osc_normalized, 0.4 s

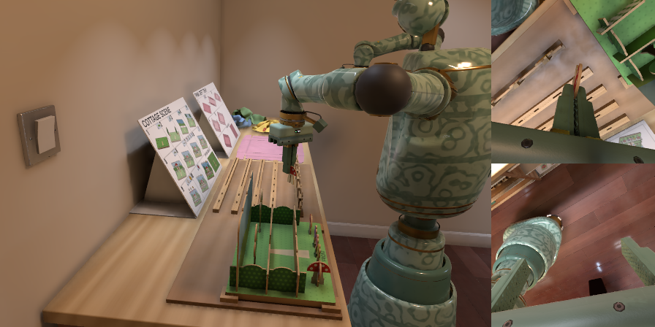R 283 -384 231, -1 0 -100, 0 -100 0, 110. L 372 340 148, 1 0 -100, 57 82 0, 2. Base. Camera 143 1210 461, 35 -88 -32, -92 -39 3

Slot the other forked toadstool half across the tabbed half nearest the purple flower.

[0.000, 0.000, 0.000, 0.000, 0.000, 0.000, -1.00, -0.144, 0.176, 0.055, -0.005, 0.003, 0.455, 1.00, 0.000, 0.000, 0.000]
